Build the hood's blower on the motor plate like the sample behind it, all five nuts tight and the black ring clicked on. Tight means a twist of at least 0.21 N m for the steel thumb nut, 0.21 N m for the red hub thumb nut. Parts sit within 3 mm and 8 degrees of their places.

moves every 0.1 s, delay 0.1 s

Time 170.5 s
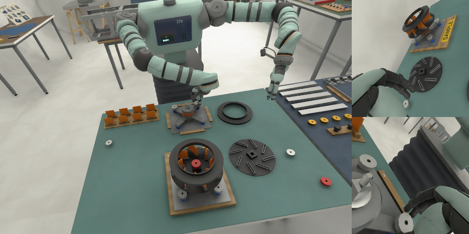C542 R515648438501600501453499588036t513515605i520564606m505564606e460580432 L588616403500600500539500592047t512491604i520431605m505431606e621565493

R499498501498448500500
R499498501499448501500
R499499500499448501500
R499499500498456500500
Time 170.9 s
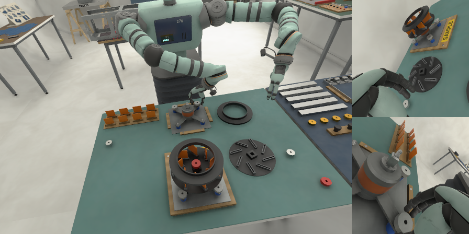C542 R515648438500600501404500528036t513515605i520564606m505564606e470578437 L588616403500600500539500592047t512491604i520431605m505431606e621565493

R499499501498468500500
R499498501499481500500
R499498501
hold
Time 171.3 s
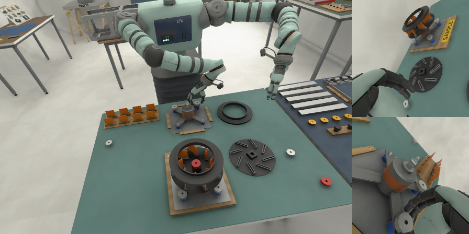C542 R515648438500600500401500487036t513515605i520564606m505564606e471579437 L588616403500600500539500592047t512491604i520431605m505431606e621565493

hold
Rt499506500i500495500m500495500
Ri500494500m500494500
R498499501500501500500t500506500i500494500m500494500
R498499501500502500500t500505500i500494500m500494500
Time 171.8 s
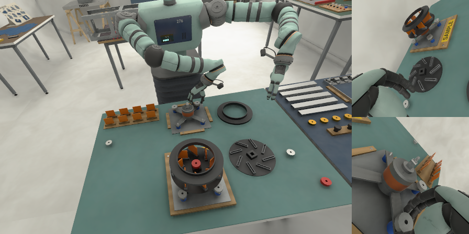C542 R515648438500600500401500487030t513518605i520561606m505561606e471579437 L588616403500600500539500592047t512491604i520431605m505431606e621565493

R499499501500504500500t500501500i500494500m500494500
R499498501500507500500i500494500m500494500
R499498501500512500500t501505499i500497499m500497499
R499499501500518499500t501514497i499494498m500494497
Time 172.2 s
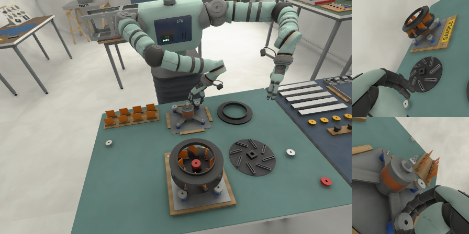C542 R515648438500600500400500493024t512519605i520556606m505556607e471579437 L588616403500600500539500592047t512491604i520431605m505431606e621565493

R500499501500528499500t502521494i498492497m500491495
R500499501500539500500t502521493i498491497
R499498501500546500500t502521494i498490497m499489496
R499498501500549500500t502520494
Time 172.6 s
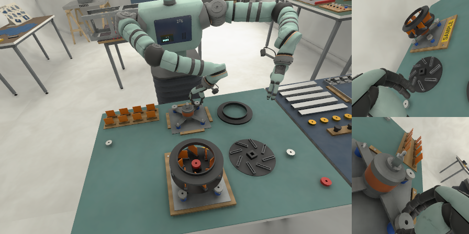C542 R515648438500600500406500535021t513522604i520556606m506556606e471578437 L588616403500600500539500592047t512491604i520431605m505431606e621565493

R499498501500549500500i498489497
R499498502500549500500
R499499502500550499500e463511488
R499498501500550499500
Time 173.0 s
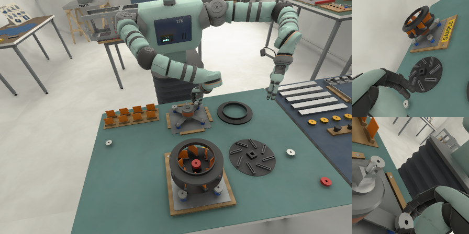C542 R515648438499600499455500589021t513522605i520555606m505556606e462579433 L588616403500600500539500592047t512491604i520431605m505431606e621565493

R499498501500550500500
R499499501500550500500
R499499501500550499500
R499499500500550499500e460494496
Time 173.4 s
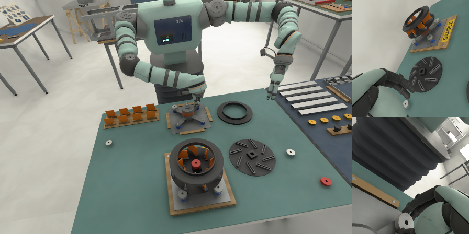C542 R515648438499600499530501595021t513522605i520555606m505556606e443582428 L588616403500600500539500592047t512491604i520431605m505431606e621565493

R499499500500550499500
R499499500499549500500
R499499500500544500500
R498499500500538499500
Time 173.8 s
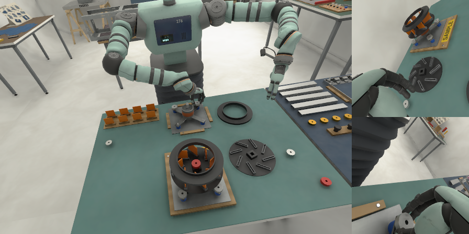C542 R515648438499600499587502549021t513522605i520555606m505556606e429576425 L588615403500600500539500592047t512491604i520431605m505431606e621565493

R498499501500537500500
R498499502500541500500
R498499501499546500500
R498499500499550500500
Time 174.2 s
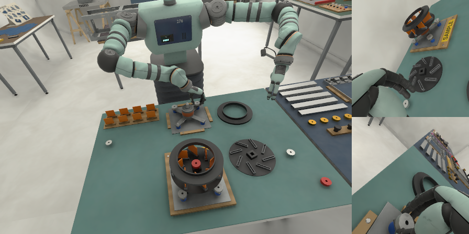C542 R515648438499600501600501492021t512522605i520555606m505556606e425577426 L588616403500600501539500592047t512491604i520431605m505431606e621565493

R499499500499551500500
R499499500499551500500e524532510
R498499500499551501500
R498499501499551501500t501519494m500488495
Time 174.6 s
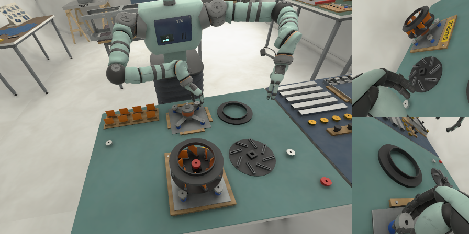C542 R515648438500600502567501426021t513522605i520556606m505556606e428593431 L588615403500600500539500592047t512491604i520431605m505431606e621565493

R498499501499548501500e537528518
R498499501499539501500
R499499501499527502500
R499498501499514501500
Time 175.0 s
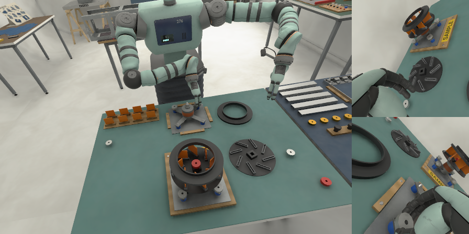C542 R515648438501600501504501400021t514522605i520556606m505556606e442605438 L588616403500600500539500592047t512491604i520431605m505431606e621565493

hold
hold
Rt499519494i499490497m500490496
Rt500509498i500495499m500495498
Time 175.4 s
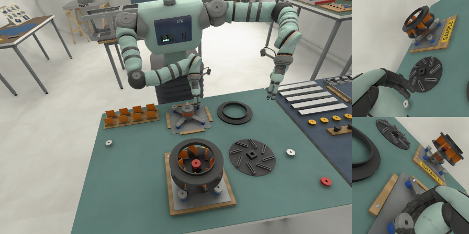C542 R515648438500600500492500400021t513522605i520555606m506556606e445607440 L588616403500600500539500592047t512491604i520431605m505431606e621565493

Rt500499500i499500500m499500500
R499499501500499501500i499501500m500501500
R499499501500497500500t500499500i499502500m500502500
R499498502500494500500t500499500i500502500m500502500
R499498502500488500500t500497500i500503500m500503500
R499499501500476500500t500494499i500508499m500506499
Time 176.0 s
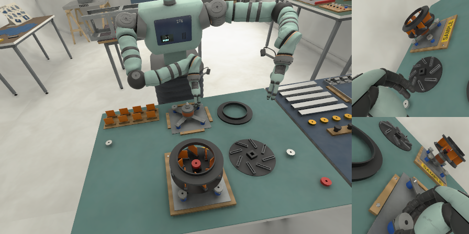C542 R515648438500600500496500400026t513519605i520558606m505558606e444606439 L588616403500600500539500592047t512491604i520431605m505431606e621565493

R499499500500464500500t500495499i500506499
R499498500500455500500t500497500i500504500e468472482
R499498501501450500500m500501500
R499498501501447499500e467465485
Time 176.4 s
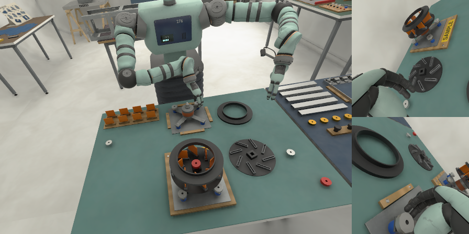C542 R515648438499600500544500410037t513515604i520564605m505564605e434599434 L588616403500600500539500592047t512491604i520431605m505431606e621565493

R499498501501446499500i500499500
R499498501501446500500
R499498501501449500500
R499497501501456499500e517445488
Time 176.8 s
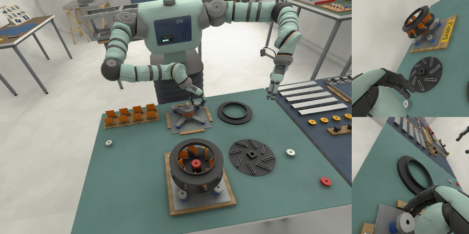C542 R515649439498600500595502470037t513514605i520564606m505564605e424583427 L588616403500600500539500592047t512491604i520431605m505431606e621565493

R499497500501465499500
R500497497500470499500e519475497
R500498497500465500500e502519502
R499498501501454500500
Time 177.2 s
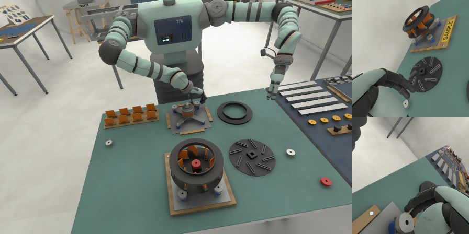C542 R515648438499600499596501527037t513514605i520564606m505564605e432565424 L588616403500600500539500592047t512491604i520431605m505431606e621565493

R498498503501447499500
R499498502501447499500
R500498502500447500500
R500498502500447500500e548502506
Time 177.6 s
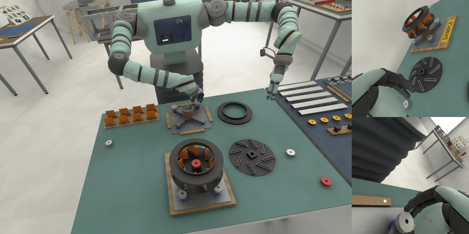C542 R515648438500600500553500585037t513514605i520564606m505564605e437580426 L588616403500600500539500592047t512491604i520431605m505431606e621565493

R500498502499447501500
R499498501499447501500
R498499500499447500500
R498499501499447500500
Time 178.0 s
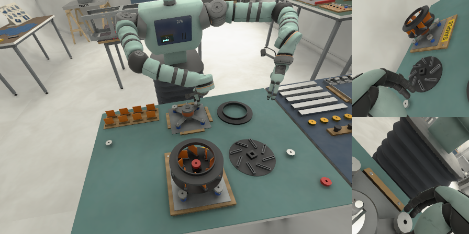C542 R515648438501600501476499597037t513514605i520564606m505564605e457580431 L588616403500600500539500592047t512491604i520431605m505431606e621565493

R498498501498447501500e533494514
R499498500498447501500
R499499501498446500500
R499499501498447500500
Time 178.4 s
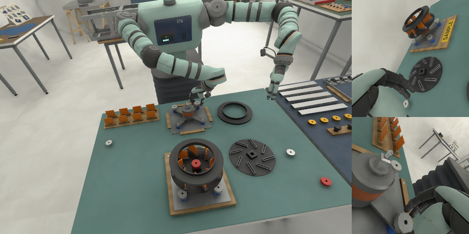C542 R515648438500600501414500551037t513514605i520564606m505564605e469579436 L588615403500600500539500592047t512491604i520431605m505431606e621565493

R499498500499447500500e502500501
R498498500499447500500
R498499501499448500500
R499499501499449500500
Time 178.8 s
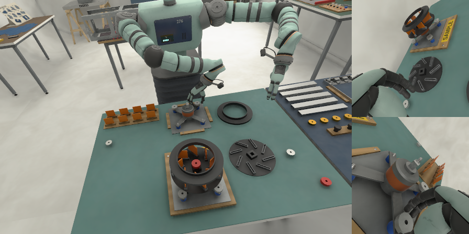C542 R515648438500600501404500472037t513514605i520564606m505564605e469580437 L588616403500600500539500592047t512491604i520431605m505431606e621565493

R499498501500455500500
R499498501500466500500
R499499501499480500500
hold
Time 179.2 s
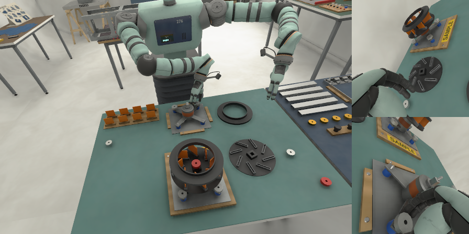C542 R515648438500600501442500418037t513514605i520564606m505564605e460588435 L588615403500600500539500592047t512491604i520431605m505431606e621565493

R499499501500499500500
hold
Rt500501500i500499500
Rt500505500i500494500m500495500
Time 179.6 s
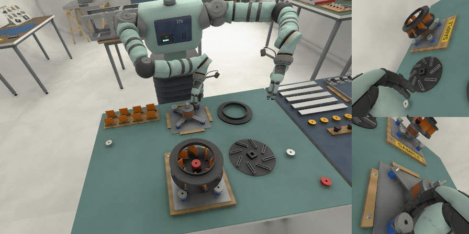C542 R515648438500600500448500415037t513514605i520564606m505564605e459590435 L588616403500600500539500592047t512491604i520431605m505431606e621565493

R499499501t500506500
R500499501500501499500i500494500m500495500
R500499501500502500500t499505500i500494500m500495500
R499498501500503500500t499505500i500494500m500495500
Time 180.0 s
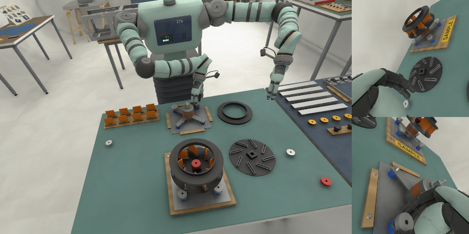C542 R515648438500600500447500415026t513519605i520558606m505559605e459590435 L588616403500600500539500592047t512491604i520431605m505431606e621565493

R499498501500505500500t500500499i500499500m500495500
R499498501500510500500t501506499i500496499m500498499
R499498501500515500500t502513497i499493498m500496498
R499499502500524500500t503521494i499490496m500493496
